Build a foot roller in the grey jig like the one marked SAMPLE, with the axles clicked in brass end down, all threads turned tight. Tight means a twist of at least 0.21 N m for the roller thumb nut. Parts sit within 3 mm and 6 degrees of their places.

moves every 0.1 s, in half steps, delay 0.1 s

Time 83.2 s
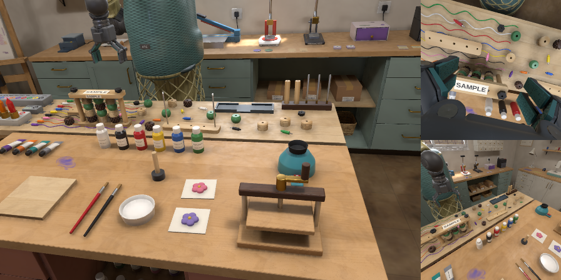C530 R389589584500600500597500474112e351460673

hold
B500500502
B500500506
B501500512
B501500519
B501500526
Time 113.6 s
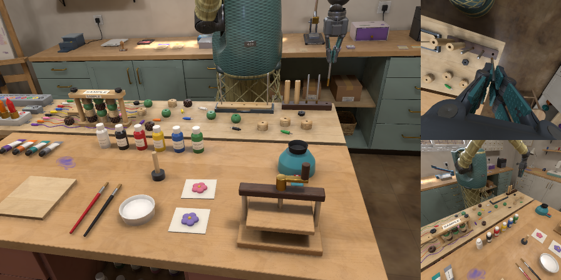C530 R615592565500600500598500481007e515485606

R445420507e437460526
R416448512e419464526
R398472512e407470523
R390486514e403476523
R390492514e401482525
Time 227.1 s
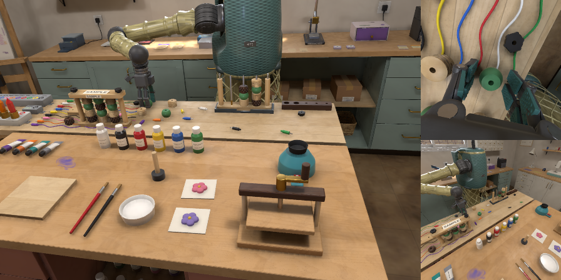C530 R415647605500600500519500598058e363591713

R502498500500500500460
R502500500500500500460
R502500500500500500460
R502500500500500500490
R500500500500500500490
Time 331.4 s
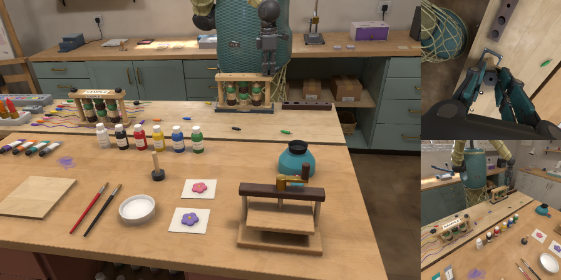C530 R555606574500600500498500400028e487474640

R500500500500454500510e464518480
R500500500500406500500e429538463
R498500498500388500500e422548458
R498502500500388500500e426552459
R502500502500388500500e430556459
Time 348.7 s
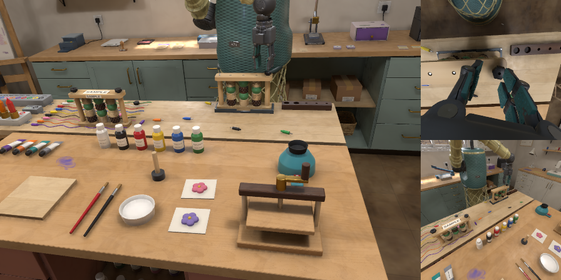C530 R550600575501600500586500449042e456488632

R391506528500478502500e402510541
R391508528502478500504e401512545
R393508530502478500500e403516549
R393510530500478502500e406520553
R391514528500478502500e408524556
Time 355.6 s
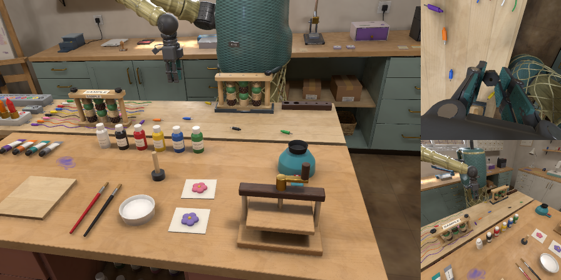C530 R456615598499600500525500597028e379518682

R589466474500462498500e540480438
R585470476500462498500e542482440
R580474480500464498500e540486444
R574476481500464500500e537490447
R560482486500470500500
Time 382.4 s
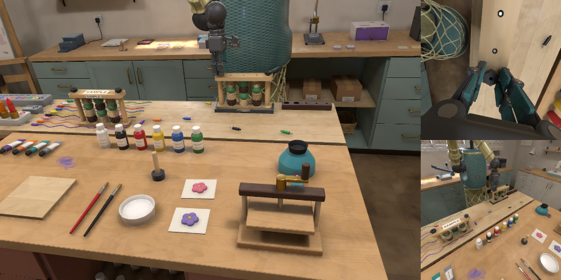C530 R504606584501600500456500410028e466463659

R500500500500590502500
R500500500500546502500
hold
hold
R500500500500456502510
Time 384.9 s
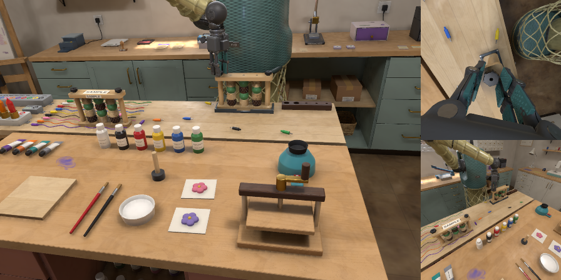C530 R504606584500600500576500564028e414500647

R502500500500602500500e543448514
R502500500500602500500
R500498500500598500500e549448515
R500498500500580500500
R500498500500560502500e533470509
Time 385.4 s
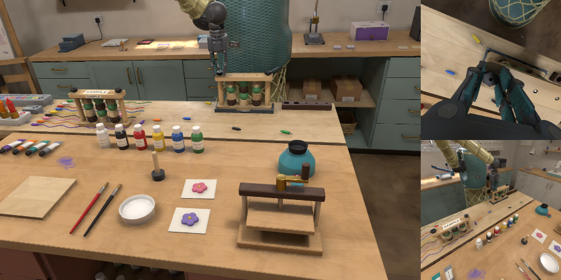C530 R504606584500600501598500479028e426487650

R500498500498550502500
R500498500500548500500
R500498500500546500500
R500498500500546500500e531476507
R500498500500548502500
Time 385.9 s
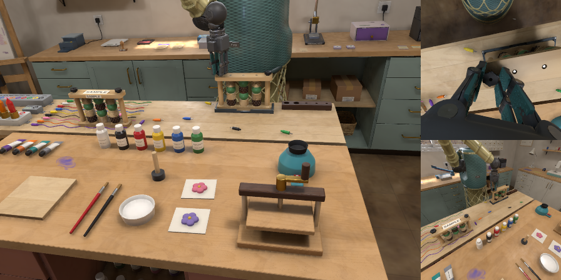C530 R504606584500600501576500435028e435479653

R500498500500548502500e535476507
R500498500500548502500
R500498500500548500500
R500498500500548500500e539476508
R500498500500548502500
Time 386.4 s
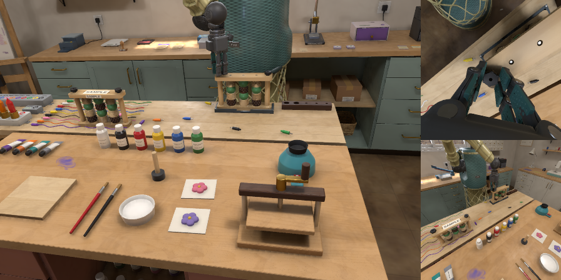C530 R504606584500600500539500408028e444473655

R500498500500548502500e541478508
R500498500500546502500
R500498500500534500500
R500498500500524500500
R500498500500518502500
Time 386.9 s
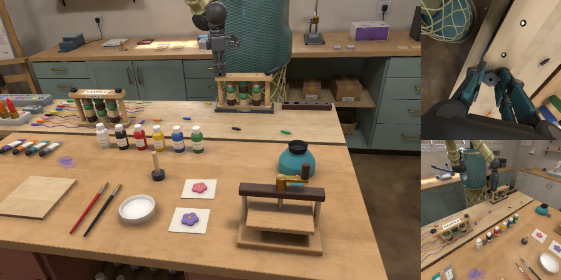C530 R504606584500600501500501400028e453468657

R500500500500494500500
hold
hold
hold
hold
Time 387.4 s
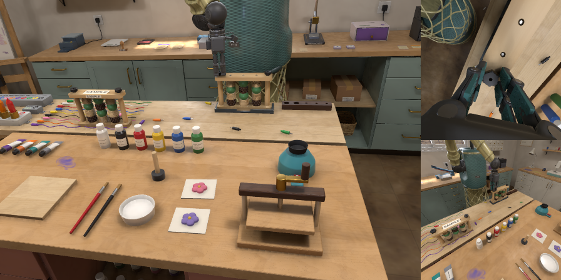C530 R504606584501600500499500400028e454467657

R500500500500520500500e514494501
R500500500500538500500
R500500500500530500500
hold
R500500500
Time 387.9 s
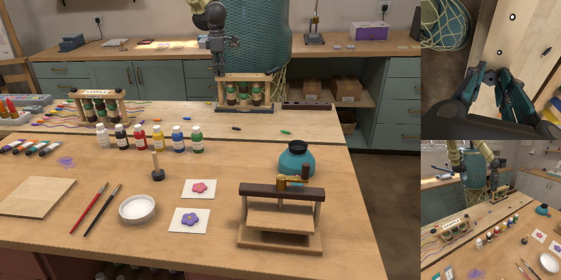C530 R504606584501600500482500402028e458466658

hold
R500500500500506500500
R500500500500520500500
R500500500500530500500e526492504
R502500500500522502500
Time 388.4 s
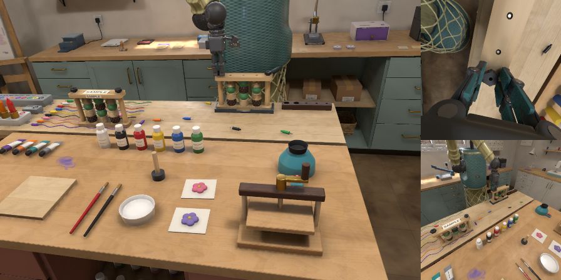C530 R504606584501600500476501403028e460465658

hold
R500500500500504500500
hold
R500500500500504500514
hold
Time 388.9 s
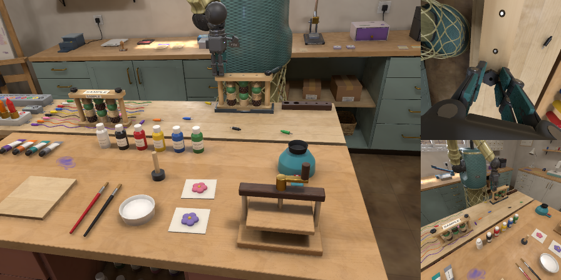C530 R504606584500600500467500406028e463464659

hold
hold
hold
hold
R500484500
R500470502
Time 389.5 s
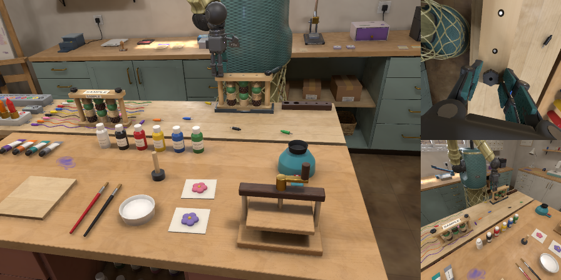C530 R504606584500600500466501406042e463464659

R498466504500496500500e480492522
R495472506500492500500
R494482503500484500500
R495490506500474500500
R497494506500468500500
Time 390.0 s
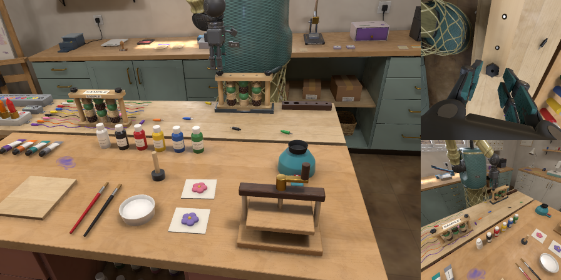C530 R503599585500600500474500403042e459462664

R495496506502464500492e458514498
R493496505502462500500
R491498505500462500500
R493498507500462500500
R495500508500462500500e458516500
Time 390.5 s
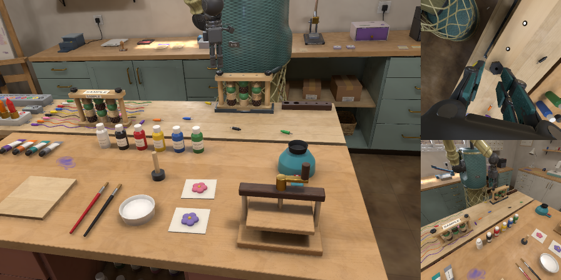C530 R501598587500600500509500400034e449465664

R493500507500464500500e456518500
R491502507500464500500
R491502507500462500500
R493500507500462500500
R493500507500462500500e462520500
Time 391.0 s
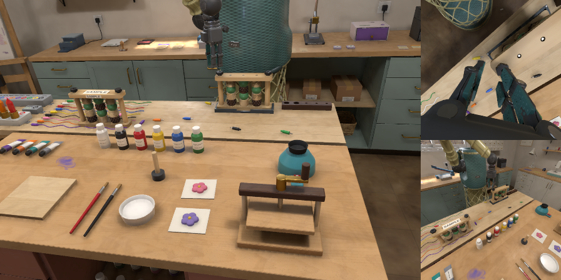C530 R499598589500600500543500410034e439470664

R493502509500462500500e460522500
R491502509500464500500
R493500507500464500500
R495502508500462500500
R493502507500462500500e464522499
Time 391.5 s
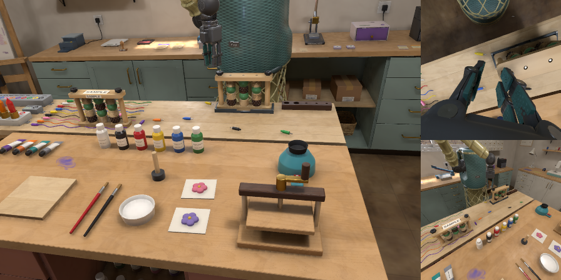C530 R497599591500600500572500430034e429474664

R491502509500462500500e464524501
R491502509500462500500e468522501
R493502509502464500500e470522501
R495500506500466500500e474520502
R496500504500478500500
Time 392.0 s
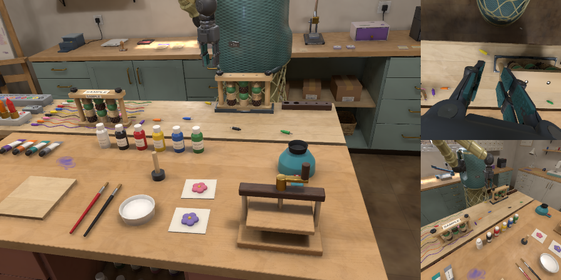C530 R495599593501600500591500459034e420480665

hold
hold
hold
hold
R496500504500484500500
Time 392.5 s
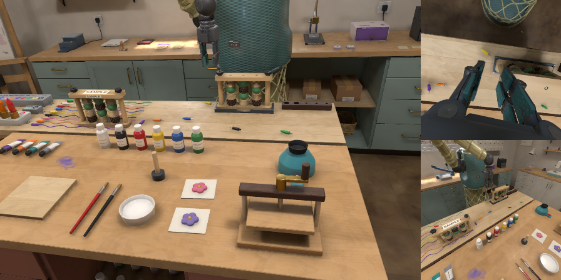C530 R495599594500600500594500466034e418482665

R493502507500468500500
R493504507500462500500e472522499
R493504507500462500500e472524499
R493506507500462500500e474524500
R493506507500462500500e476524500
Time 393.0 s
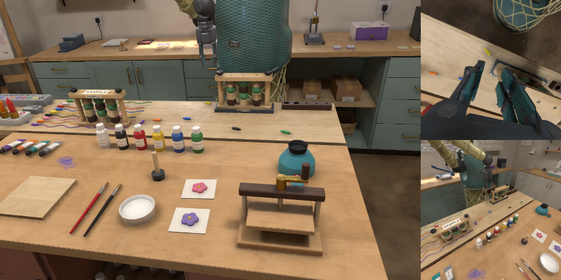C530 R493600595501600500600499494034e413486665

R493508507500462500500e478524498
R495510508500464500500e480522496
R495508506500470500500e482520496
R498508504500474500500e486518495
R495516506500476500500e486518495
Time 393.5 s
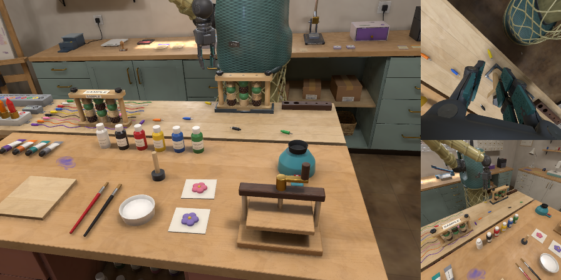C530 R491602597501600500597499524034e407492665

R493526507500474502500e485522493
R491542509500470500500
R491556509500466500500
R491562509500464500500
R493564507500462500500e484542476
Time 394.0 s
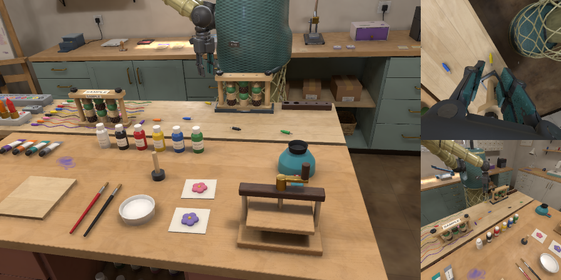C530 R489613599500600500585500553034e403499662

R493562507500462500500e482544476
R493558505500464500500e486540477
R496544504500470500500e492530481
R500536504500478500500e495524485
R500540504e498522484
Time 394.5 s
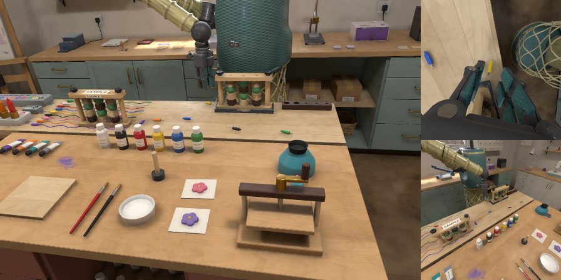C530 R487627600500600500564499577034e399509656

R498548504500496500500e500524478
R498544502e502520480
R500534500e502516484
R500522502e501512490
R500510500e501506494
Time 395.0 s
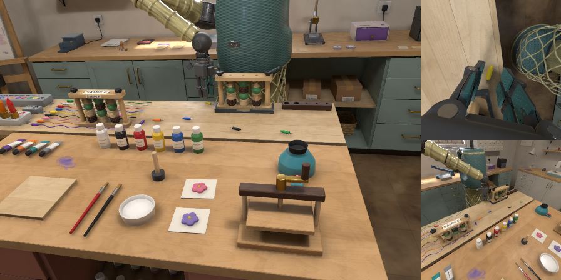C530 R487638601501600501561499579034e399515651

R500504500e500502498
Re502500500
hold
hold
R500508500
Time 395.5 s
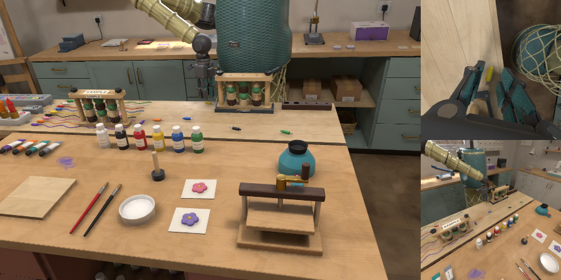C530 R487639601501600500562499579034e399516650

R500518500500498502500
R500530500500496502500
R502538500500496500500e500524482
R500534500e495526485
R498522500
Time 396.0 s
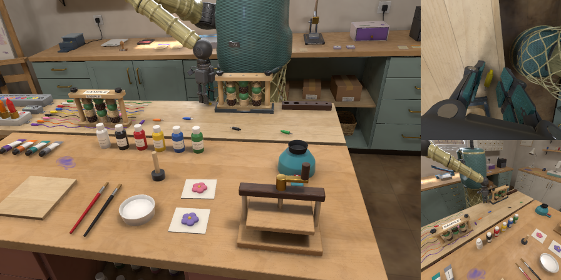C530 R487646601500600501560499580034e400519647

R500510500
hold
hold
R500502500500500500466
hold
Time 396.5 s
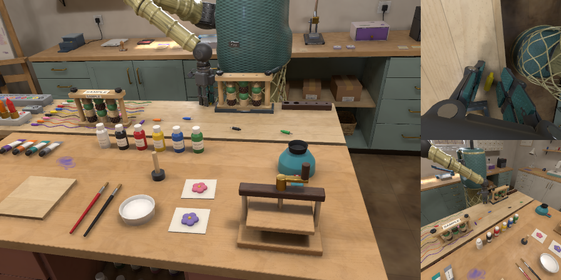C530 R487648601500600500560500580034e400521646

hold
hold
hold
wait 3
R500488498
R498474498
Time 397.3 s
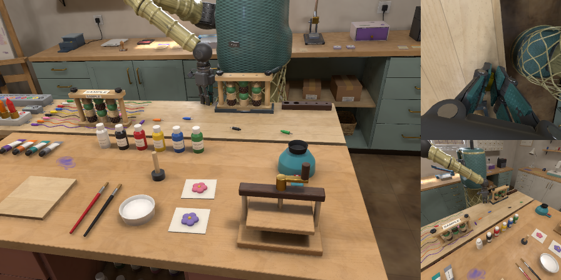C530 R487648601500600501560499580011e400521646

R494468495500502500500
R489472493500506500500e488490521
R477480488500514500500e488494521
R469488483500524500500e486496521
R460494476500532500500e484500521
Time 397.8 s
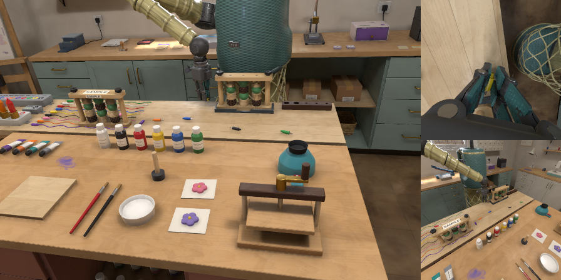C530 R483641599500600500566500575011e398517650

R452498473500536502500e484502521
R451500471500536502500
R451500471500536500500
R449498469498536500500
R451498471498536500500e486504517
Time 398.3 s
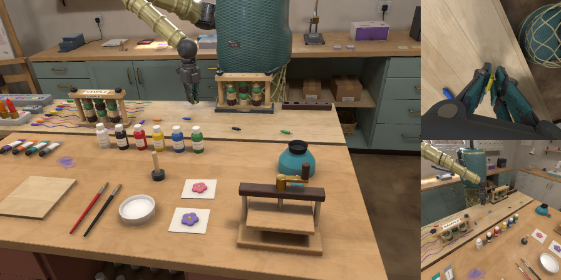C530 R470641591500600501587499550011e394517656

R454500474500534502500e487506513
R458504476500532502500
R470506481500524500500
R481510488500516500500
R488522495
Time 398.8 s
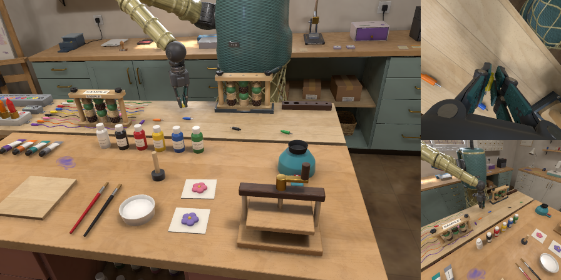C530 R459642585500600500597500524011e391519659

R494532497
R498530498
R500520498
hold
hold
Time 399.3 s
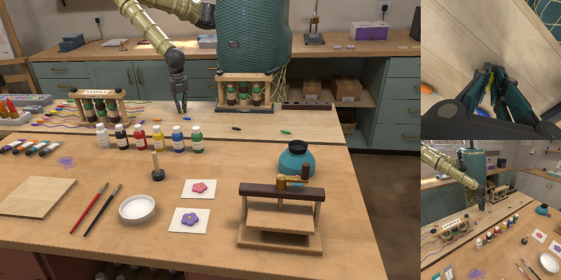C530 R458648584500600500597500522011e391521656

R500502500
R500504500
hold
R500504500500500500521
hold
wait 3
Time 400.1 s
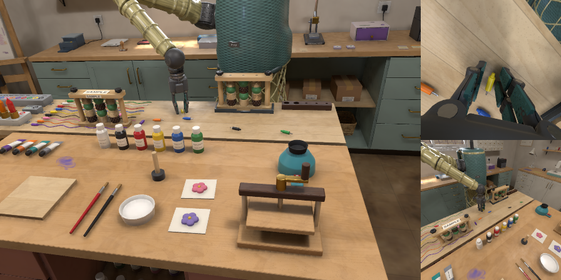C530 R458648584500600500597500522031e391521656

hold
R502492500e493504505
R502476502
R499454506
R497440512500502500508
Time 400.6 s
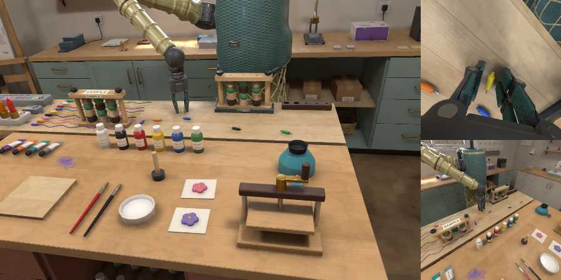C530 R458646584500600500597500522032e390521657

R497448514500506500500e493476533
R494464516500510500500
R488466523500520500500
R485458533500530500500
R481454546500534500500e486472559
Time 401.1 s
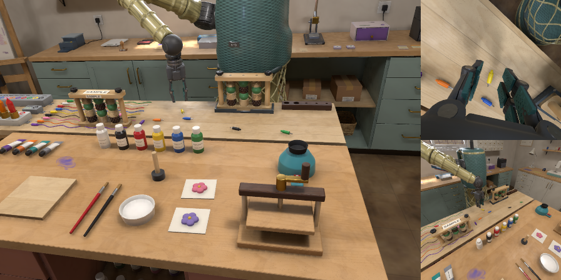C530 R456634588500600500599500514040e389514667

R479454550500534500500e484474567
R477456550502536500500e485474569
R477454552502536500500e487476571
R479454552502536500500
R479454552500536500500
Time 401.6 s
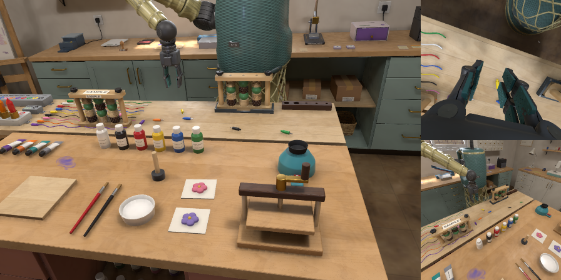C530 R450621602500600500598500481040e385506685

R477456550502536500500
R477456550502536500500e491486577
R477454552502536500500e490492579
R477454552502536500500e492492580
R477454552500536500500e496492580
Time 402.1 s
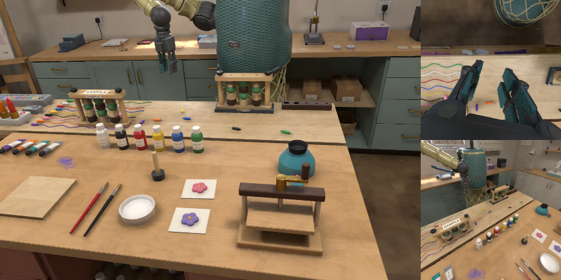C530 R445611614500600499588499452040e382502707

R479456550500536500500e498496580
R479458548502534500500e499500576
R480462544502530500500e499504568
R485470531502524502500e499502548
R492482519502514502500e501500528
